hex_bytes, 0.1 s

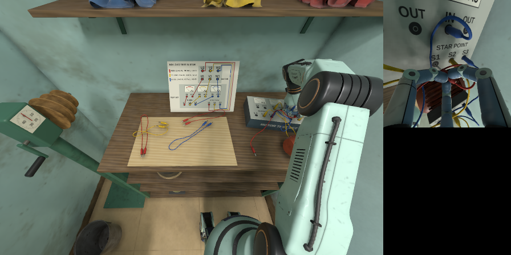R 563 504 465, 47 84 -26, 69 -54 -49, 5, tips 0 -7 129, 12 4 134, -12 5 134. Base. Camera 1521, 0 80 60, 100 0 0

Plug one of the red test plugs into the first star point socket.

7FD7ED81E800800800FFF800800800800800800800800800800800800
